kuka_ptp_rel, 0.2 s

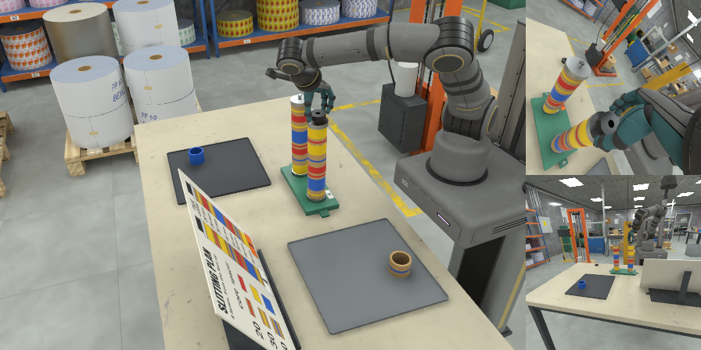R joints 148 -33 111 92 -2 93 117, 362 -192 1071, 0 0 -100, -90 -43 0, 49, tips 13 8 105, 18 70 105, 4 70 105. Torso joints 570. Base. Camera 824 749 1646, -25 -77 -59, -94 35 -5

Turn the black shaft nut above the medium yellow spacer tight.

PTP_REL {A1 -14.87, A2 13.63, A3 -5.05, A4 11.11, A5 -15.92, A6 -12.76, A7 -7.54}
